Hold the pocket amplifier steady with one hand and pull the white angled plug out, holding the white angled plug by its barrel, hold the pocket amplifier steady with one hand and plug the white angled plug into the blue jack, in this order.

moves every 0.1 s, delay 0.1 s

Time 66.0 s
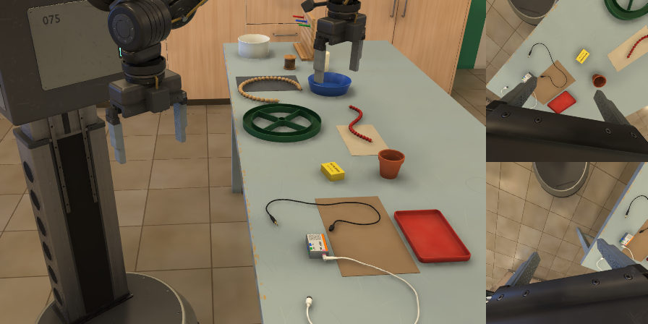C530 R465605444500600500575500566110e409499436 L556598521500600500575500566110e533509576

hold
R500501500 L500501500
R500505500e500505500 L500505500e500505500
R500510500e500511500 L500510500e500511500
R500516500e499516500 L500516500e500517500
R500520500e500520500 L500520500e500520500
R500525500e501524499 L500525500e501523500
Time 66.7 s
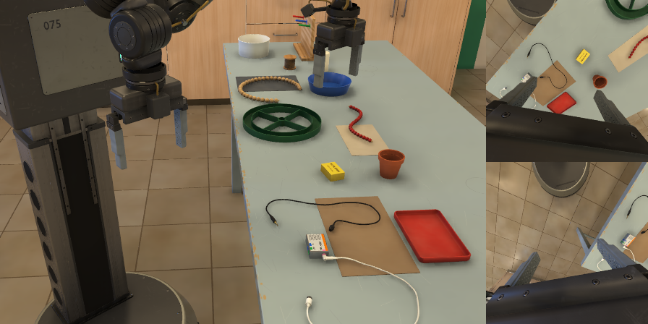C530 R465608444500600500575500566110e410503436 L556601521500600500575500566110e533512576

R499528500e502526498 L500528500e502525500
R499528500e502525499 L500527500e502525500
R500525500e501523500 L499524500e501524500
R500523500e500523500 L499522500e500523500
R500521500e499522500 L499521500e499522500
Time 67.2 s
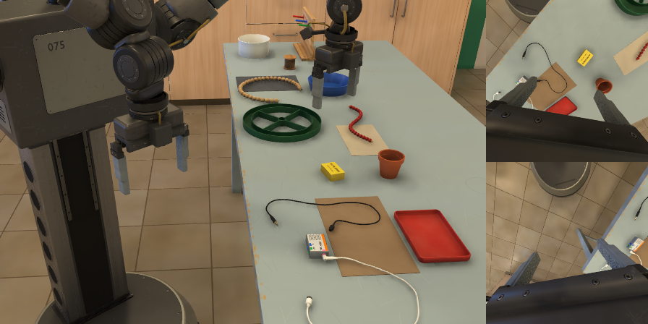C530 R465621444500600500575500566110e410514436 L556614521500600500575500566110e534524576

R499521500e499522500 L500522500e499522500
R500522500e500523500 L500523500e500523500
R500523500e500523500 L500523500e500523500
R500523500e500523500 L500523500e500523500
R500522500e499523500 L500522500e500523500
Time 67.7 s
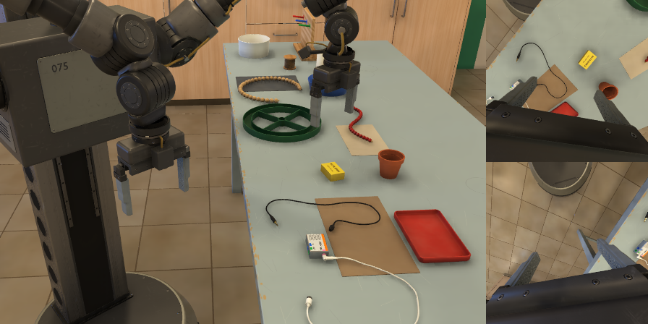C530 R465632444500600500575500566110e410526436 L556625521500600500575500566110e534535576

R499522500e499523500 L500522500e500523500
R500523500e500523500 L499523500e500523500
R500522500e500522500 L500522500e500522500
R500522500e500522500 L500522500e500522500
R500522500e500522500 L500522500e500522500
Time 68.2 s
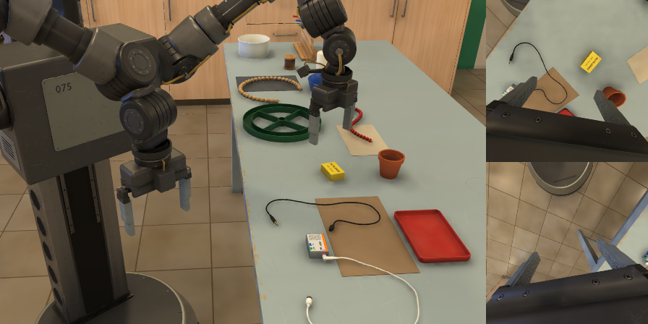C530 R465643444500600500575500566110e410537436 L556637521500600500575500566110e534546576

R499522500e500522500 L499522500e500522500
R500522500e500522500 L500522500e500522500
R500522500e499522500 L500521500e500522500
R500522500e499522500 L500521500e500522500
R499522500e500522500 L500522500e500522500
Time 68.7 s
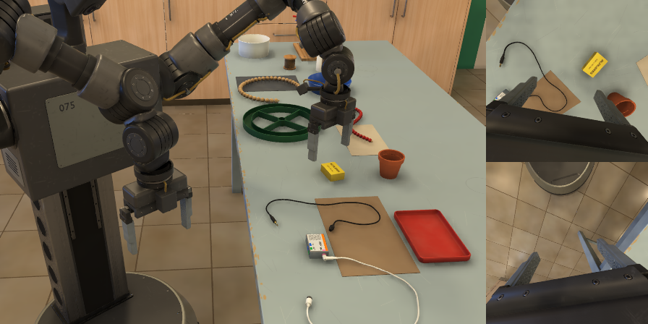C530 R465654444500600500575500566110e410548436 L556647521500600500575500566110e534557576

R499520500e499521501 L500520500e499521500
R500516500e497519502 L499517500e498520500
R500511500e497515502 L499511500e498515501
R500506500
hold
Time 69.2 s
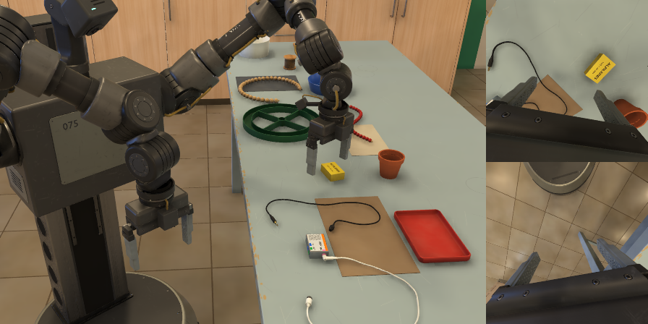C530 R465663444500600500575500566110e409557436 L556656521500600500575500566110e533567577

hold
hold
hold
L500501500
R503499500502500499494 L499500497500501500496
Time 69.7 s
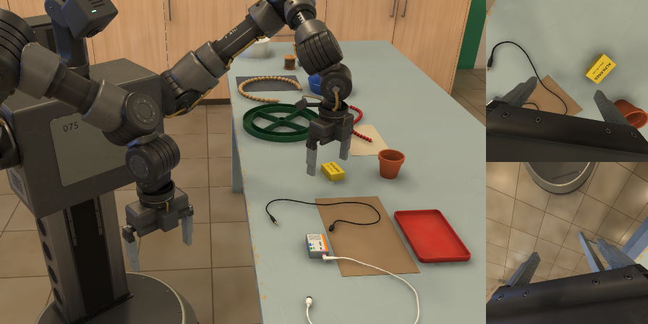C530 R465663444500600500575500566110e410558436 L556656521500600500575500566110e533567577

R512498500505499496500 L498499489498504499500
R525496499510499492480 L495498478497509499487
R539493499517498488500 L492498466495513498500e505505487
R551490499522498484482 L489498457494517498488e506506481
R559488499526497482500 L487497449493520497500e508509478
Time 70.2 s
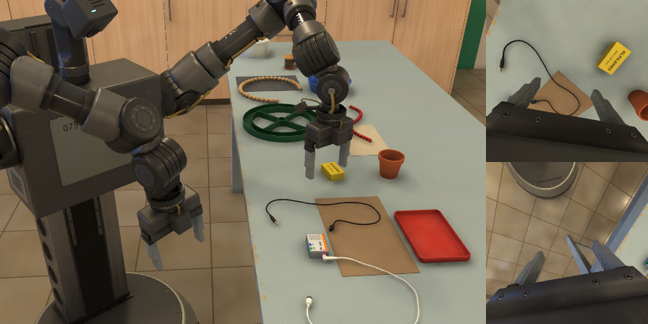C530 R476661444512598517573480566084e408562429 L554656511502600495583501555090e533567573

R563487499527497480482 L486496445492522497489e506507473
R564485498528497479500 L486496443491523497500e507511473
R564484498528497479482 L486496443491523497489e505509471
R564483497528498479500e521564479 L486497443491522497500e502507469
R563483498528498479482e528566491 L487502448492520497500e500505470
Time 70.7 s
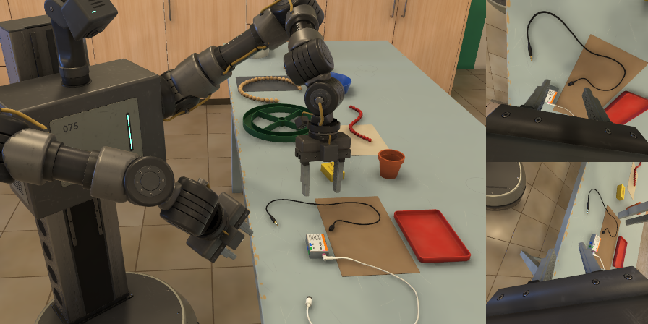C530 R506654443538572558555432548042e411586411 L547654484502598481598502520062e537572560

R561483498527498480500e535571502 L491514461494514498497
R556487499525497481492e541577514 L495523475497508499500
R547500503520498485500e541574525 L499525486
R536515508514499489500e538566533 L500520493
R521521511508500494500e526547528 L500511498
